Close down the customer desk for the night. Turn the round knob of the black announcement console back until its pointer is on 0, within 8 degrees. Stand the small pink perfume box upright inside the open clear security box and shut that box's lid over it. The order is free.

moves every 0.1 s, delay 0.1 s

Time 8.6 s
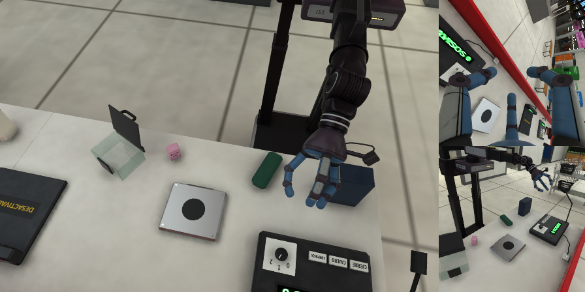C555 R549638311464551422413452509060t500462647i533519646m467519646e578606384

hold
hold
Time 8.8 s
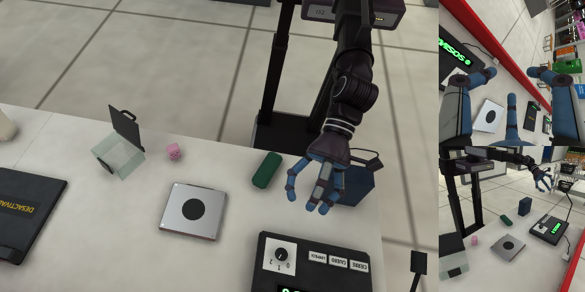C555 R550638309461551423412455515060t500462647i533519646m467519646e580606380

hold
hold
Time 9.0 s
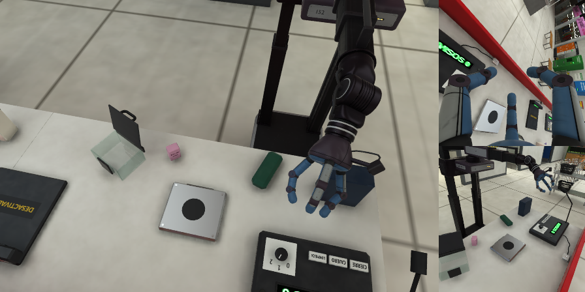C555 R550638308460551423411457517060t500462647i533519646m467519646e580606379

R500500500500500500500
hold
R500501500
R500504500e500505500
R500509500e500510500
